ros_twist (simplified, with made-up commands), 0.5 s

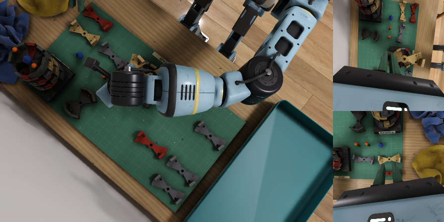R 481 -289 160, 42 9 -90, 20 -98 0, 18. L 604 -12 239, -5 -43 -90, -99 14 -1, 7. Base. Camera 689 250 1080, -14 -12 -98, -63 77 -1

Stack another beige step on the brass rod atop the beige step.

right_twist: {linear: {x: 0.000, y: 0.000, z: 0.000}, angular: {x: 0.00, y: 0.00, z: 0.00}}
right_gripper: {position: 0.018}
left_twist: {linear: {x: -0.062, y: 0.032, z: -0.018}, angular: {x: 0.01, y: 0.00, z: -0.56}}
left_gripper: {position: 0.000}
cmd_vel: {linear: {x: 0.000, y: 0.000}, angular: {z: 0.000}}
